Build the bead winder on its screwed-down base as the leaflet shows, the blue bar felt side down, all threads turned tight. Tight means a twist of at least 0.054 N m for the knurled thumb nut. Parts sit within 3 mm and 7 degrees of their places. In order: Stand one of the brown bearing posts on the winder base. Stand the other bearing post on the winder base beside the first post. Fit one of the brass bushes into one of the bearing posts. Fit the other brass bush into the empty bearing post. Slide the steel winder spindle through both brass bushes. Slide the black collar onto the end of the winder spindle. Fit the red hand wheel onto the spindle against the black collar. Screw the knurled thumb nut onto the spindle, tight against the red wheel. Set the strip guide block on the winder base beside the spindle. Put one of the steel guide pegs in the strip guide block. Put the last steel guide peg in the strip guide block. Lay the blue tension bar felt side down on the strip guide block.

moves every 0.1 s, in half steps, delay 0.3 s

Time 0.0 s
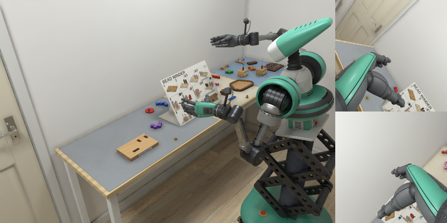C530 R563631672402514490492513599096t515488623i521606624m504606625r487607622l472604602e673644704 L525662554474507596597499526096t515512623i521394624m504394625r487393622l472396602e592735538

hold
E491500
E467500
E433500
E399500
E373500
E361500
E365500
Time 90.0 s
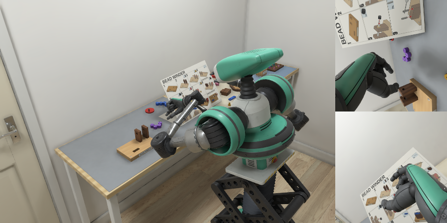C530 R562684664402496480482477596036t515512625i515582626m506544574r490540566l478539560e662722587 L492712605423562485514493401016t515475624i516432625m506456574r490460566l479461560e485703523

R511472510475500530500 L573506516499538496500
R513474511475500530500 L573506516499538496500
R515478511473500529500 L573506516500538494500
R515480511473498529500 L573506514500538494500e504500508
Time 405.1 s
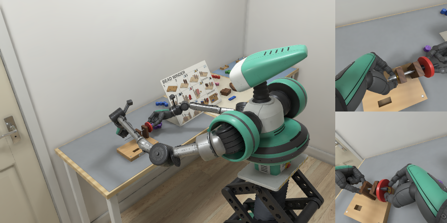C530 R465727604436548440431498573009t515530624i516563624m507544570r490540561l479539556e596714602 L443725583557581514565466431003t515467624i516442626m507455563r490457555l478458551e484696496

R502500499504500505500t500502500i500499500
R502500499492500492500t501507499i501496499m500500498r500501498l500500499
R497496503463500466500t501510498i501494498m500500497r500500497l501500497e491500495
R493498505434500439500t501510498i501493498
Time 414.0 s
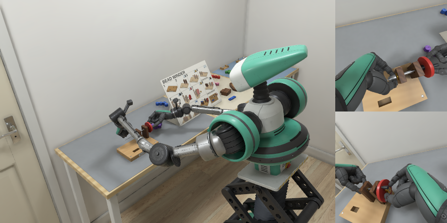C530 R465726604430547446432481571010t514529624i515564624m506544570r490540562l479540556e599716602 L443725583557581514565466432003t515466624i516442626m507455563r490457555l478458551e484696496

R500498500493500494500t501508498i501495498m500500499r500500499l500500499
R495496504463500466500t501512497i501491497m500500497r500500497l501500497e488500492
R494496507433500438500t501512497i501491497
R494498507418500422500m500500497r500500497
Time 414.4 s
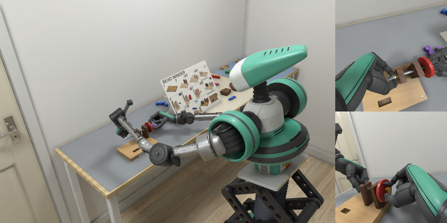C530 R465727604420541457440450562009t515530624i515563625m506544574r490540566l479539559e602717603 L443725583557581514565466432003t515466624i516442626m507455563r490457555l478458551e484696496

R493502505419498420500t502508498i501494498m500500498l500500498
R496502502445498443500t501503499i501498499m500499500r500501500l500501500
R500500500475498472500t500499500i500501500m500500502r500500501l500500501
R502500499495500493500t500498500i500501500
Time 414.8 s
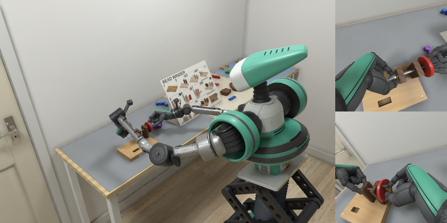C530 R465726604436547439432501573005t514533624i516561624m507544572r490540563l479539557e596714602 L443725583557581514565466432003t516466624i516442626m507455563r490457555l478458551e484696496

R500500500507500506500t500498500i499502500
R502500499536500532500
R505498498567500562500t500499500e561554499
R510498493580500578500
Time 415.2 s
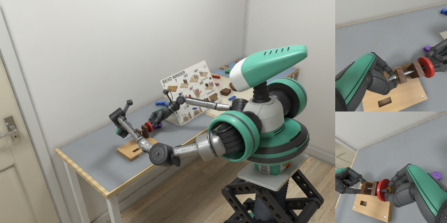C530 R465726604448544427436537568007t514531624i516562624m507544572r490540563l479540557e589707602 L443725583557581514565466432003t515466624i516442626m507455563r490457555l478458551e484696496

R509500492580502578500t501500500i500503501m500500502r500500503l500500503
R508502492561502559500i500499501
R505502496532502532500l500500502
R502500499508500509500i500497500
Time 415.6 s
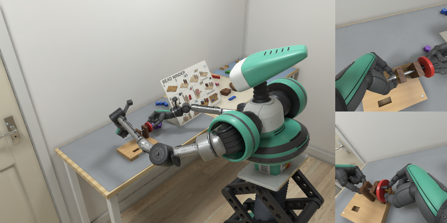C530 R465726604432547444431486571009t514529624i515563624m507544573r490540563l479539557e598715602 L443725583557581514565466431003t515466624i516442626m507455563r490457555l478458551e484696496

R500498500497500499500t500505499i500497499m500500499l500500499
R496496502474498474500t501510498i501494498m500500497r500500498l500500497e493498499
R495498502442498447500t501513497i501491497r500500497l501500497e478486501
R492498506421500425500m500500497
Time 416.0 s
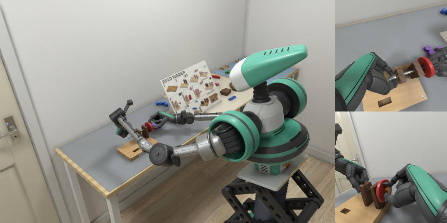C530 R465726604420541457440450562009t515529624i515562625m507544575r490540566l479539560e602717603 L443725583557581514565466432003t515466624i516442626m507455563r490457555l478458551e484696496

R492502508416500417500t501507498i501494498r500500498l501500498
R496502502434498435500t501503499i501497499m500500499l500500499
R499500498465498465500t501500500i500501500m500500501r500500501l499500501
Rt501499500
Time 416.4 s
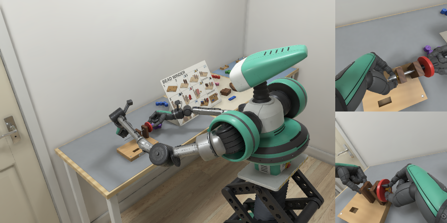C530 R465726604434547441431494573005t515533624i516560624m507544572r491540563l479539557e597714603 L443725583557581514565466432003t515466624i516442626m507455563r490457555l478458551e484696496

R500500500502500499500t500498500i499502500
R502500499528500523500i500502500
R505498498559500555500e556548504
R508498494579502577500
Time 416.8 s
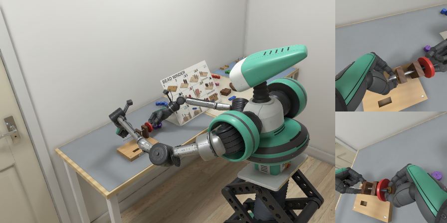C530 R465726604448544427436537567007t514531624i516562624m507544572r491540564l478539557e589706603 L443725583557581514565466432003t515466624i516442626m507455563r490457555l478458551e484696496

R509498492584502583500
R508500492568500564500
R505502496535500535500
hold
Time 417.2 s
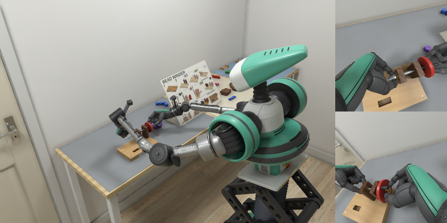C530 R465726604434548442431492572010t515529624i516563624m507544572r491540564l478539557e598714603 L443725583557581514565466431003t515466624i516442626m507455563r490457555l478458551e484696496

hold
hold
hold
R502500499503500501500t500503500i499499501m499499502r499501502l501500502
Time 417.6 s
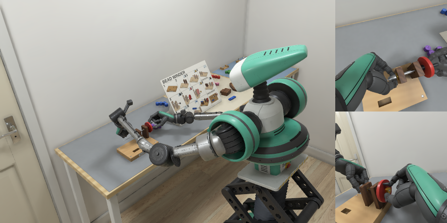C530 R465726604421542456439451563010t515529624i516563624m507544572r491540564l478539557e602716603 L443725583557581514565466432003t515466624i516442626m507455563r490457555l478458551e484696496

R502500499503500503500
Ri499498501
R498498501493500494500i500499499
R495496504463500466500t501506498i501495498m500501498r500500498l500500498
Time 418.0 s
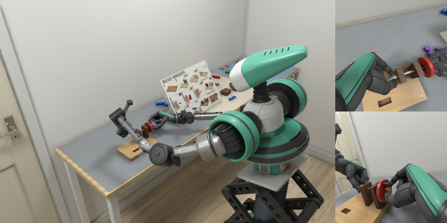C530 R465726604420542456440450562008t515530624i515563625m506543573r490540565l479539558e602716603 L443725583557581514565466432003t515466624i516442626m507455563r490457555l478458551e484696496

R493496505435500437500t501510497i501492497m500500497r500500497e471488493
R493498505418498422500i501493498l501500497e450458506
R492500508419500420500t501508498m500500498r500500498
R496502502442498442500t501503500i501498500m500501500r500500501l501500500
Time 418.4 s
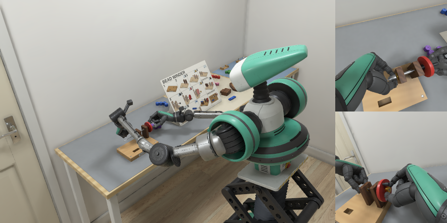C530 R465726604427545449434471569006t515532624i516561624m506544573r490540565l479539558e601717602 L443725583557581514565466432003t515466624i516442626m507455563r490457555l478458551e484696496

R499500498475498472500t500499500i500501500m500500502l500500501
Rt501498500i500502500m500500502
R502500499507500506500t500498500i499503500l500500501
R504500498537502534500i500502500l500500501
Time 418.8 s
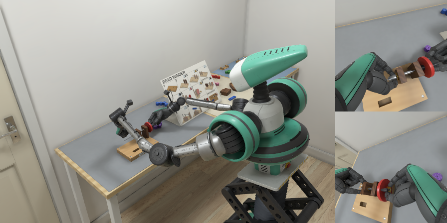C530 R465726604447544427436536568006t514532624i516561625m506544571r490540563l479539557e590707603 L443725583557581514565466432003t515466624i516442626m507455563r490457555l478458551e484696496

R507498497567502562500t500499500
R510498493583500579500
R509500492583500579500i499502501m500500502r500500502l500500501
R506502493561502559500i499499501
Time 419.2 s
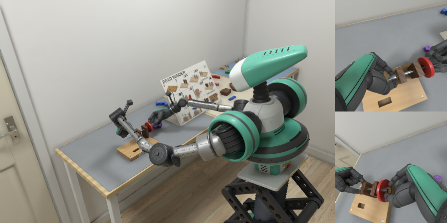C530 R465726604441547434432516572009t514530624i516563625m506544573r490540564l479539558e592709603 L443725583557581514565466431003t515466624i516442626m507455563r490457555l478458551e484696496

R503500497531502530500t500499501i499498501m500500501r500500501
R502498499508500509500t501502500i500498499
R500498500497500497500t501507499i501495498m500500498r500500498l501500499
R497498503471500473500t502513497i502490497m500500497r500500497l501500497e492504491
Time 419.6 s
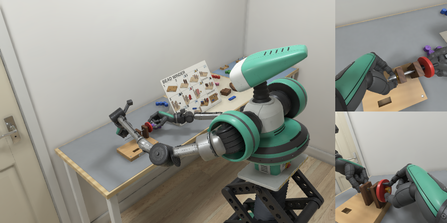C530 R465726604421542456439451563010t515529624i515564626m506544574r490540566l478539559e601717602 L443725583557581514565466432003t515466624i516442626m507455563r490457555l478458551e484696496

R495498504441498445500t501513497m500500497
R493498505422498427500t501511497m500500497r500500497
R492502506416500419500l500500498
R495502502434500435500t501505499i500496499m500500499r500500499l500500499
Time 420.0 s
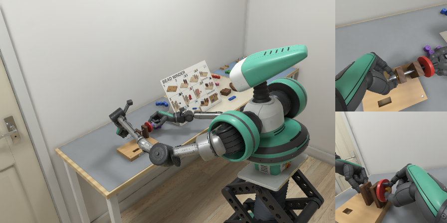C530 R465726604425545451435466568005t515532624i516560624m506544572r490540564l479539557e601717602 L443725583557581514565466432003t516466624i516442626m507455563r490457555l478458551e484696496

R499502498467498464500t501500500i500500499m500500501r500500501l500500501
R501500497491498489500t501499500i500501500
R502500499502500499500t500498500i500502500
R502498499526500524500t500498500i500502501m500500501
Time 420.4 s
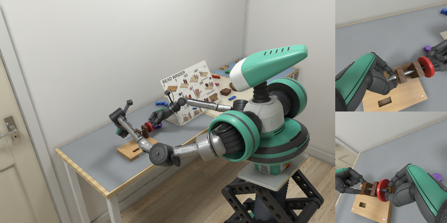C530 R465726604447544428436534568005t514532624i516560625m506544570r490540562l479540555e590708602 L443725583557581514565466432003t515466624i516442626m507455563r490457555l478458551e484696496

R503498497559500555500t500498500i500502500e555550500
R507498495579502575500t500498500i500502500
R509500492580502578500i500502500
R508502492568500566500t500503500i499498501m500499502r500500503l500500503
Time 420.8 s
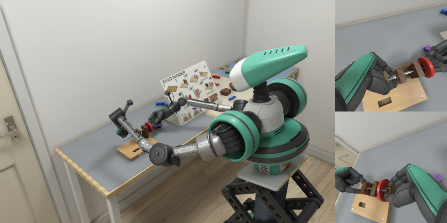C530 R465726604443547432433522571009t515530624i516562625m506544572r490540563l478540557e591709602 L443725583557581514565466431003t515466624i516442626m507455563r490457555l478458551e484696496

R505502496541500539500t501505499i500498500r500500502l500500502
R502500499516500517500t501510498i500493498m500500499r500501500l501500500
R502498499500500504500t501511497i501492497m500500497r500500497l501500497
R500498500484500488500r500500497
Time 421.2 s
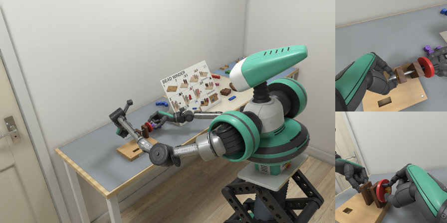C530 R465726604422543455438453563009t515529624i516563626m506544573r490540565l478539558e601717602 L443725583557581514565466432003t515466624i516442626m507455563r490457555l478458551e484696496

R497496503455500457500m500500497r500500497l501500498e487500490
R493498505428500431500t501508498m500500497r500500497l501500498
R491500508416500419500t501507499i500495499m500500497l500500498
R493504505423498424500t501504499i500498499m500500499
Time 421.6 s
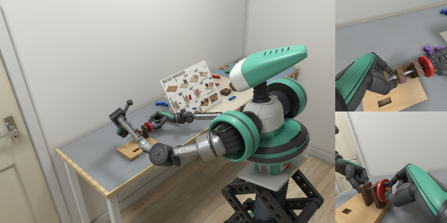C530 R465726603423543453437459566005t515533624i516561624m507543571r490540562l479539556e601717603 L443725583557581514565466432003t516466624i516442626m507455563r490457555l478458551e484696496

R498502501452498451500t500501500i500499500m500500501r500500501l500500501
R499500498482498479500t500500499i500501500m500500502
R502500499498500496500t500499500i500502500
R502500499515500513500t501498500i500502500e517508508
